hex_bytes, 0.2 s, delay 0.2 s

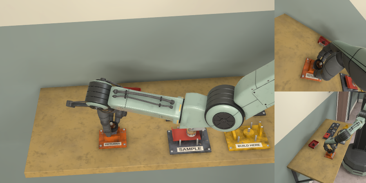R -130 1032 1094, 0 100 -1, 23 1 97, 45, tips 20 23 149, 31 87 150, 8 87 150, -13 51 68. Camera 1094, -3 63 77, 100 4 0

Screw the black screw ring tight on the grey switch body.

80180B80B8087EA4768D98008008007F47FB8008008008008007F4831
